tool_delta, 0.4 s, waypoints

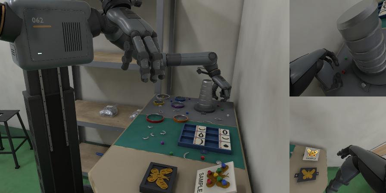R -10 106 490, 0 100 0, 63 0 -77, 96, tips 17 -13 122, 29 106 123, 6 107 125, -18 107 121. L 408 408 1106, -1 100 -1, -64 0 77, 9, tips 17 -28 107, 26 -65 109, 6 -44 75, -13 -41 67. Base. Camera 440, 0 33 94, 100 -1 0

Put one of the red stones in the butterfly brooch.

R500500500 L500496539500500500499t500500500i500500500m500500500r500500500 B500500500
